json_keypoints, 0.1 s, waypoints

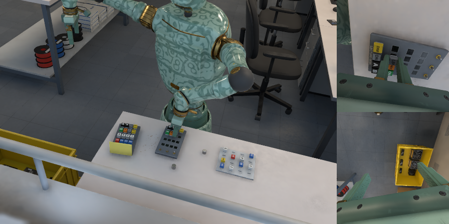R 441 -439 1054, 0 0 -100, 76 65 0, 110. L 391 196 778, 8 -6 -100, 91 40 5, 18. Base. Camera 1284 802 1817, -61 -45 -65, -64 77 7
{"right": {"points": [440.6, -439.0, 1174.2, 391.2, -480.7, 1054.1, 490.5, -396.9, 1054.4]}, "left": {"points": [381.1, 202.8, 897.6, 407.9, 203.7, 779.1, 373.2, 188.5, 777.2]}, "base": [0.0, 0.0, 0.000]}

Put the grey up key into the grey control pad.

{"right": {"points": [443.0, -438.0, 1174.6, 393.4, -479.9, 1054.5, 492.7, -396.0, 1054.7]}, "left": {"points": [381.2, 203.7, 883.7, 397.5, 202.2, 764.4, 379.1, 194.1, 763.7]}, "base": [0.2, -0.4, 0.000]}
